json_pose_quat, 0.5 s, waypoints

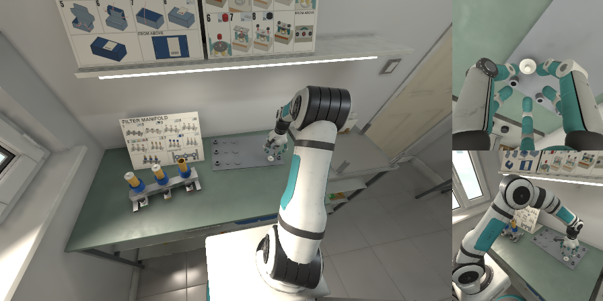R 589 -212 97, 0 1 -100, 95 -31 0, 52, tips 0 -34 147, 33 -10 147, 20 27 147, -20 27 147, -32 -10 147. Base. Camera 20 172 817, 65 -12 -75, -18 -98 0
{"arm": {"position": [0.589, -0.212, 0.097], "rotation": [0.002, -0.808, -0.589, -0.002], "gripper": 0.052, "thumb": [0.000, -0.034, 0.147], "index": [0.033, -0.010, 0.147], "middle": [0.020, 0.027, 0.147], "ring": [-0.020, 0.027, 0.147], "little": [-0.032, -0.010, 0.147]}, "base": [0.000, 0.000, 0.000]}

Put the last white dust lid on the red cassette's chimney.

{"arm": {"position": [0.589, -0.211, 0.023], "rotation": [0.000, -0.811, -0.586, 0.002], "little": [-0.033, -0.010, 0.147]}}
